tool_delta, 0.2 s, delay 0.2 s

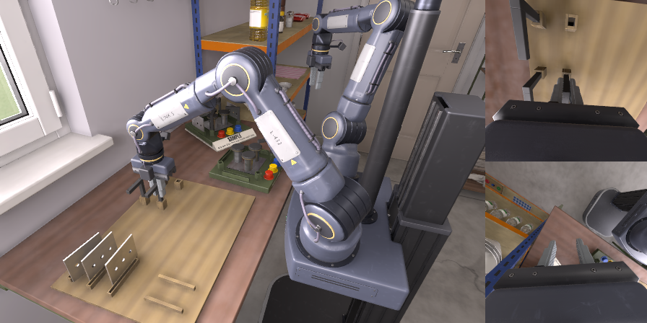R 301 368 1161, 0 100 0, 29 0 -96, 40. L -239 547 678, 1 100 5, 95 1 -33, 11. Base. Camera 1482, 1 54 84, 100 -2 0

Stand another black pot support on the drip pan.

R500500500 L503503457500500510489 B500500500
